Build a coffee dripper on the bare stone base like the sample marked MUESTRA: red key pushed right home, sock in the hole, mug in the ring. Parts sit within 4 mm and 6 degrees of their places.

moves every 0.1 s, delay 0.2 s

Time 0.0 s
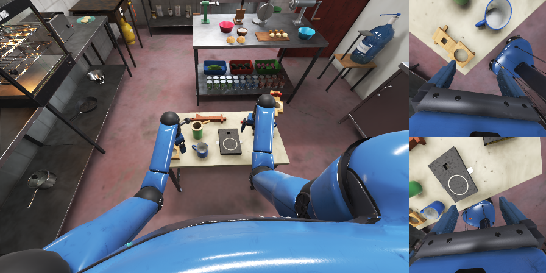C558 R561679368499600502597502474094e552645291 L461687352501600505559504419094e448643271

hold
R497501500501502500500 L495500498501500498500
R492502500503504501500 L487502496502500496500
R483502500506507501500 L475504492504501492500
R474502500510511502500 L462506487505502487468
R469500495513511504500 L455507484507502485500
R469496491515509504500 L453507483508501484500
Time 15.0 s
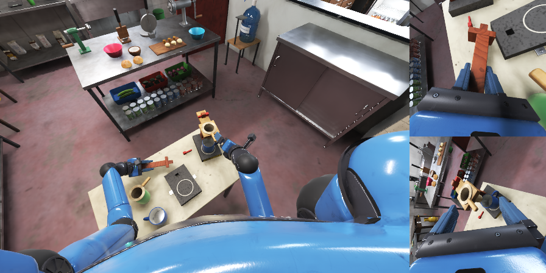C558 R521661345478558579579558480094e555649225 L420715334557571541514540410034e429651246

L509491497511513507500
L509491498511514507500
L509492497511514507500
L509492497511513508500
L509492497511513508500
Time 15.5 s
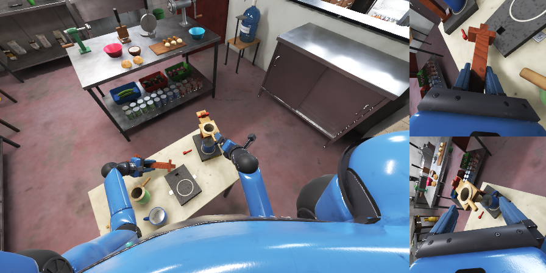C558 R521661345478558579579558480094e555649225 L424710333557571541485559420034e433652242

L509492497511513507500
L509493497511513507500
L509493496511513507500
L509493496511513507500
L509493497511513508500
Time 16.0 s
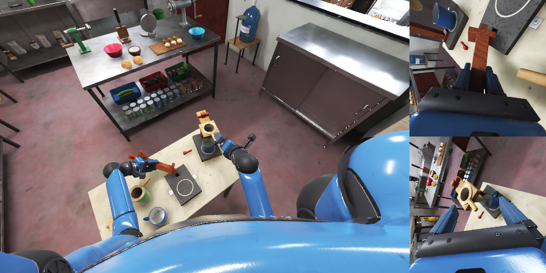C558 R521661345478558579579558480094e555649225 L429706331557571542457569442034e436653238

L509493497511513508500
L509493496511513507500
L509492496511513507500
L509493496511513508500
L509493496510513508500
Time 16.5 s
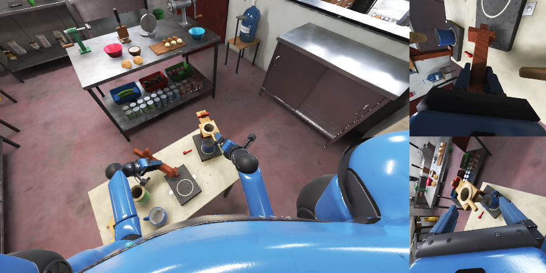C558 R521661345478558579579558480094e555649225 L434703329557570542435570471034e438653234

L509493497510513507500
L509493497511513507500
L509493497511513507500
L509493496511513508500
L509493497511513508500
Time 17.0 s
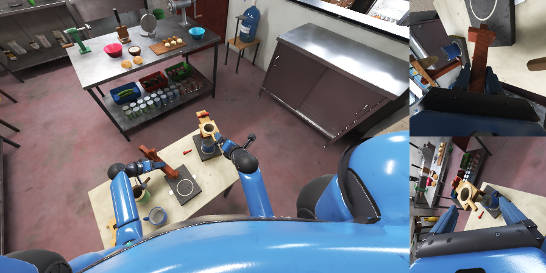C558 R521661345478558579579558480094e555649225 L439699327557570542422562503034e441654231

L510494497511513507500
L510495496511514507500
L509495497511513508500
L509495497511513508500
L509495497510513507500
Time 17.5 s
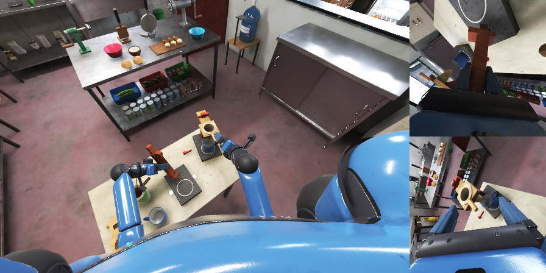C558 R521661345478558579579558480094e555649225 L444696326558570542418548532034e442654227

L509496497510513507500
L510497497511513508500
L510497498511513508500
L510497498511513508500
L510497499510513507500
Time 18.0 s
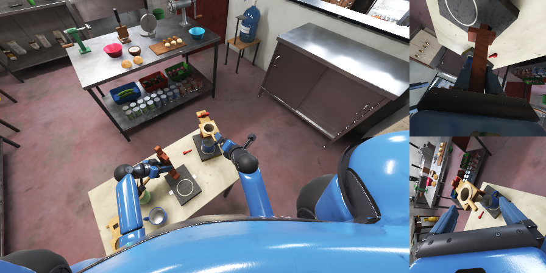C558 R521661345478558579579558480094e555649225 L450694324557570542426523563034e443654224

L510498500509511506500
L507502501506508504500
L505506500504505503500
L502506500
L500504500
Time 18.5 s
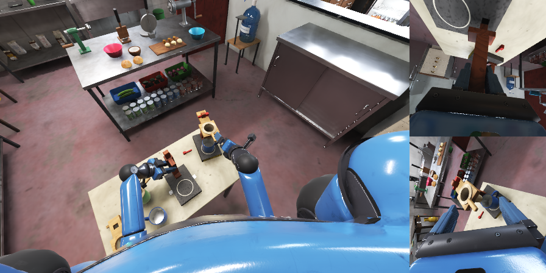C558 R521661345478558579579558480094e555649225 L455694324558570541440502580034e443654223

hold
L500500500
hold
hold
L500502499500501500500
L501506499
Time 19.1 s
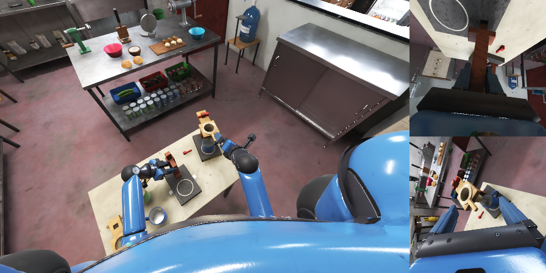C558 R521661345478558579579558480094e555649225 L456696324557570542441500581034e443654223

L501508500
L500510500
L500514500
L500518499499500500500
L500513500
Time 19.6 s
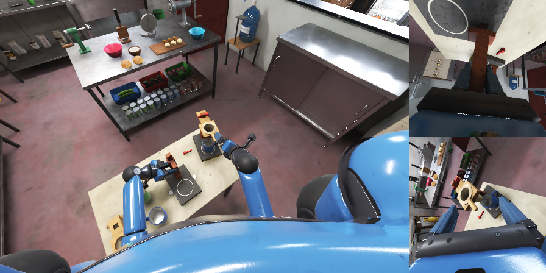C558 R521661345478558579579558480094e555649225 L456700324558570541442500581034e443654223

L500506500
hold
L500501499
hold
hold
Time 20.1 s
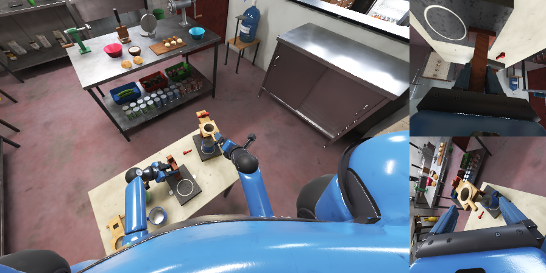C558 R521661345478558579579558480094e555649225 L456705324558571541442500581034e443654224

L500502500500500500528
hold
hold
hold
L500499500
hold
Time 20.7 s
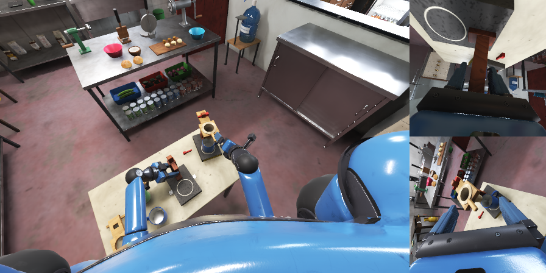C558 R521661345478558579579558480094e555649225 L456706324558570541442500581050e443654224

hold
hold
R501508495 L493496495
R502517489 L486491490
R504529481 L480487483500500502500
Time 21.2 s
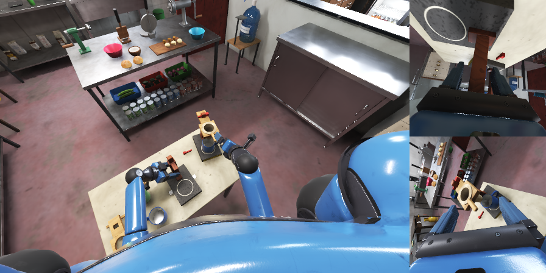C558 R521661345478558579579558480094e555649225 L455705324558571541442500581062e443654223

R506538474500499500500 L478485477501501504500
R507542471 L484489471502503508500
R507541472 L492494468504504513523
R505534477 L497497473504503512500
R504525483500499500500 L498498480503502509500
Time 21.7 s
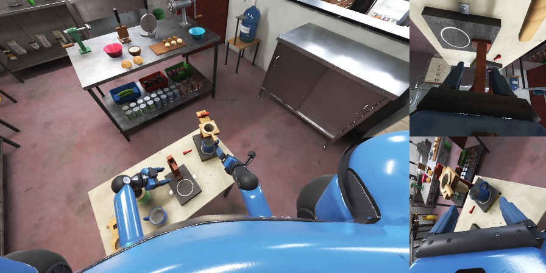C558 R524680333477558578579558480094e559643212 L446699312552575541444493583062e447653216

R502516490 L499499489502502506500
R501509495500500500500 L499500495500501503500
hold
L500500500500500500500
hold
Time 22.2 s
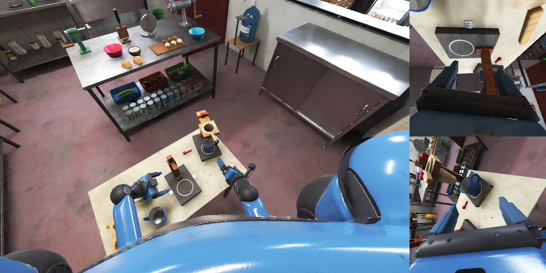C558 R525691326477558578579558481094e561639205 L445698304544579543449483584085e452650206

hold
hold
hold
hold
B498501501
B492505505
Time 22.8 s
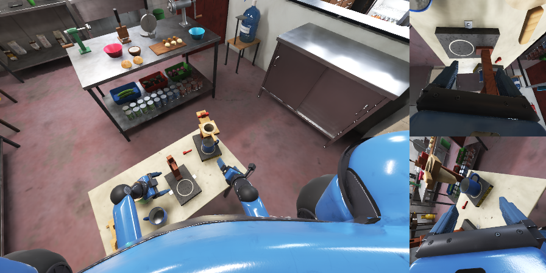C558 R525690326477557579579558481094e561639205 L445698304544579543449482584085e452650205

B482510511
B473514517
B466518521
B461521524
B457523527
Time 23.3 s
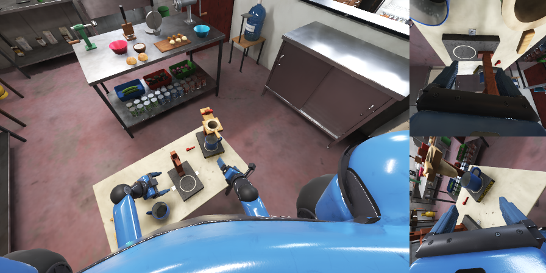C558 R525691325477558578579558481094e560639203 L445698303543579543449483584085e451650203

B456523528
B457523527
B459522526
B463520523
B470516519
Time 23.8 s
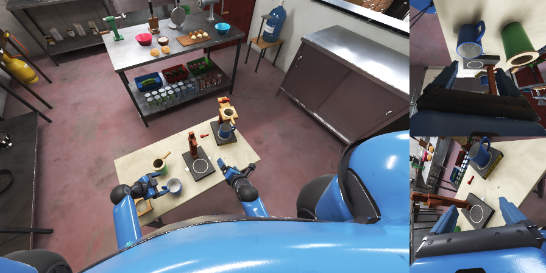C558 R525690326477557579579558481094e561639204 L445698304544579543449483584085e452651203

B479512514
B487507509
hold
hold
hold
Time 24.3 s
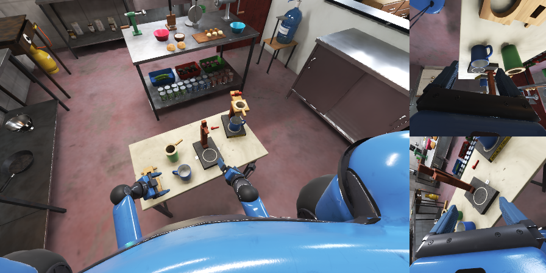C557 R525690327477557579580558481094e562639207 L445698305544579543449482584085e453651207

hold
hold
hold
hold
hold
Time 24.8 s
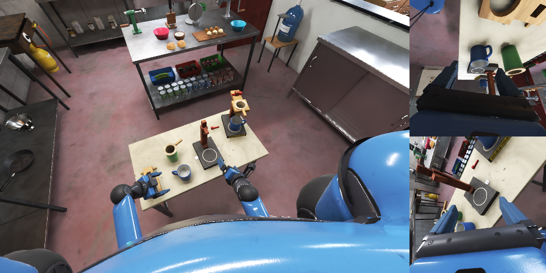C558 R525691326477558578579558481094e561639205 L445698304544579543449483584085e452650205

hold
L499502502501502503500
L496503502502504506500
L493505503504506509500
L491507504505508513500
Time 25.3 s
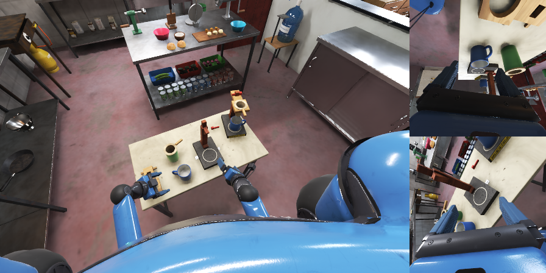C558 R525691326477558578579558481094e561639205 L445699304543580543450481585085e451650205

L491508505506509515500
L491508506506509515500
L490508506505510515500
L490507506505510515500
L490507505506509515500
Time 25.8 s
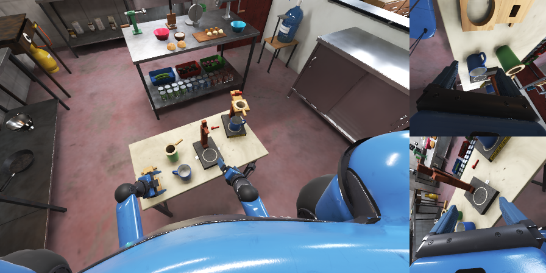C558 R525690326477557579579558481094e561639205 L441702306531584545467465588085e450651205

L490507505505509515500
L489507505505510516500
L490507506505510516500
L490507505504509516500
L490507506504509516500
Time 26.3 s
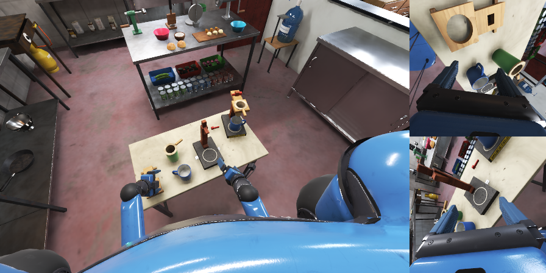C558 R525690326477557578579558481094e561639205 L435706309515586549497451587085e449650204

L490507506504510515500
L490507505503510515500
L489507505503509516500
L490506506503510516500
L490506505502510516500
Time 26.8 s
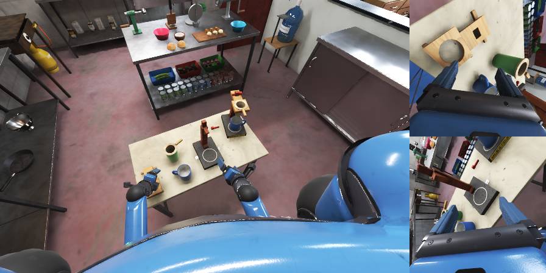C558 R525690326477558578579558481094e561639205 L429710313499584554529449581085e447650204

L490506505502510516500
L490507506502510515500
L490506506502510515500
L490506505502510516500
L490506505501510516500
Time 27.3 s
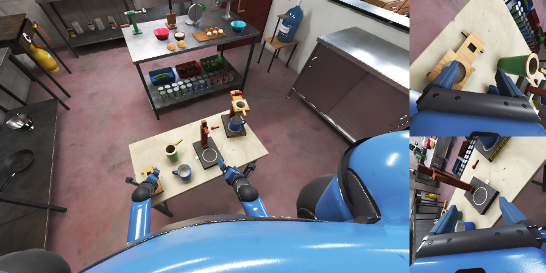C558 R525690326477557578579558481094e561639205 L423715316484579560561460569085e446651204

L490506506501510516500
L491505506501510516500
L491505505501510515500
L491506505500509514500
L493505504500508512500
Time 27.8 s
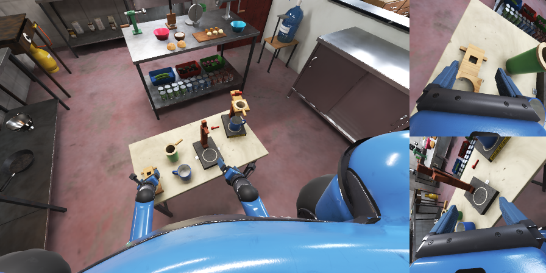C558 R525690326477557578579558481094e561639205 L418718319473571565582481554085e445651206

L495503503500506510500
L496502502500504506500
L498501501500502503500
hold
hold
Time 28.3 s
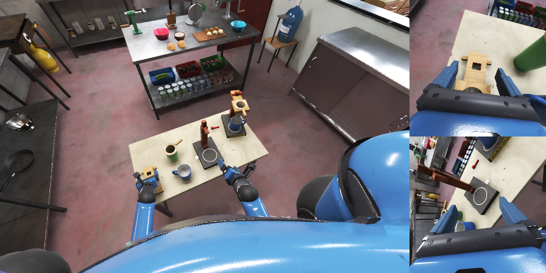C558 R525690326477558578579558481094e561639205 L414720321469565569591499542085e445652208

L498505504
L497512508
L496517510
L495519511501500500500
L495518510
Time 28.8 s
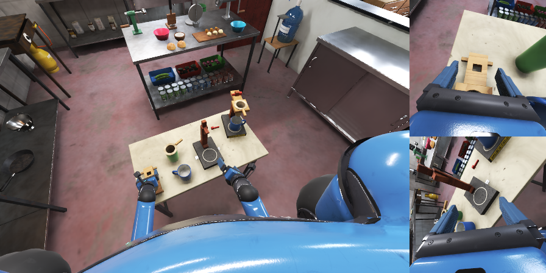C558 R525690326477557579579558481094e561639205 L413723323468564570591500541085e445652211

L496514508500500500460
L498509505500500500460
L499504502500500500460
L500501501500500500460
L500500500499500500460
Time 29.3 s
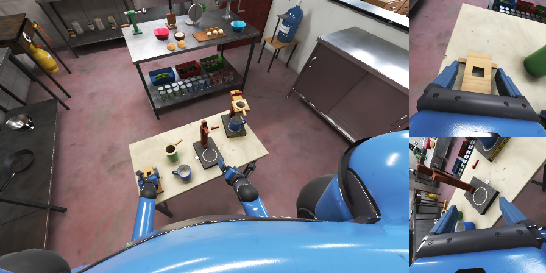C558 R525690326477558578579558481094e561639205 L411732328468564570591500541077e444653219

L500500499499500500490
L500500500500500500490
L500500500500500500490
hold
hold
hold
